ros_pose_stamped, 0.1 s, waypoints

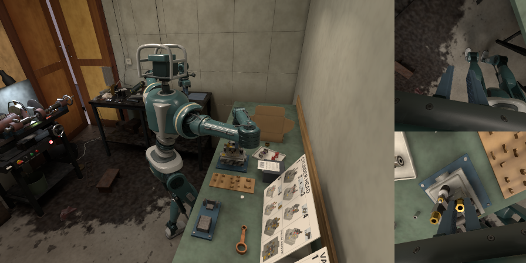R 306 -280 149, -1 0 -100, -92 -40 1, 15. L 297 280 291, 1 0 -100, -12 -99 0, 24. Base. Camera -437 -1073 882, 44 74 -51, 84 -54 -6
right_pose: {position: {x: 0.3055, y: -0.2804, z: 0.1486}, orientation: {x: 0.836, y: -0.548, z: -0.003, w: 0.001}}
right_gripper: {position: 0.0147}
left_pose: {position: {x: 0.2972, y: 0.2800, z: 0.2914}, orientation: {x: 0.998, y: -0.059, z: 0.003, w: 0.000}}
left_gripper: {position: 0.0241}
base: {forward: 0.0000, left: 0.0000, turn_left: 0.000}

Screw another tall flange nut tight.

right_pose: {position: {x: 0.3058, y: -0.2807, z: 0.1486}, orientation: {x: 0.837, y: -0.548, z: -0.003, w: 0.001}}
right_gripper: {position: 0.0237}
left_pose: {position: {x: 0.2974, y: 0.2802, z: 0.2912}, orientation: {x: 0.998, y: -0.058, z: -0.001, w: -0.004}}
base: {forward: 0.0001, left: 0.0000, turn_left: 0.000}
